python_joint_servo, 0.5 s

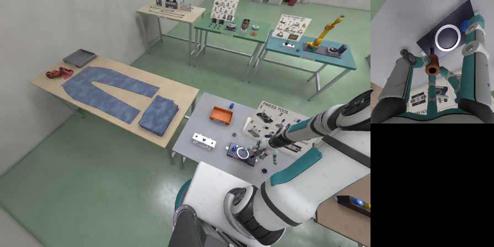R joints 18 30 128 0 22 -17, 441 -119 999, 0 0 -100, 100 -2 0, 27, tips 0 -21 146, 100 -33 140, 13 18 146, -13 17 146, -99 -32 141. Torso joints 860. Base. Camera 4 215 1791, 46 22 -86, 42 -91 0
arm.servo_j([0.305, 0.530, 2.231, 0.004, 0.382, -0.293])
arm.gripper.move(0.027)
arm.move_thumb(0.000, -0.021, 0.146)
arm.move_index(0.100, -0.033, 0.140)
arm.move_middle(0.013, 0.018, 0.146)
arm.move_ring(-0.013, 0.017, 0.146)
arm.move_little(-0.099, -0.032, 0.141)
torso.move(0.860)
base.move(0.000, 0.000, 0.000)

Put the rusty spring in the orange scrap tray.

arm.servo_j([0.136, 0.501, 2.098, -0.001, 0.545, -0.128])
arm.gripper.move(0.012)
arm.move_thumb(0.000, -0.010, 0.141)
arm.move_middle(0.007, 0.011, 0.142)
arm.move_ring(-0.006, 0.008, 0.141)
arm.move_little(-0.100, -0.032, 0.140)
